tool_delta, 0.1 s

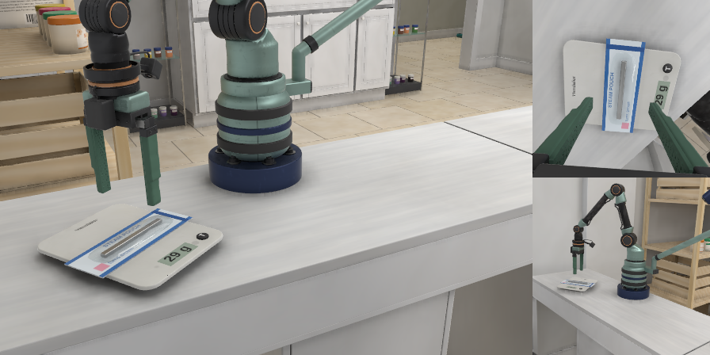R -196 306 700, 0 100 0, 87 0 -49, 80. Camera 402, -1 38 92, 100 2 0

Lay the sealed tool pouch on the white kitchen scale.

R500500465500500500500
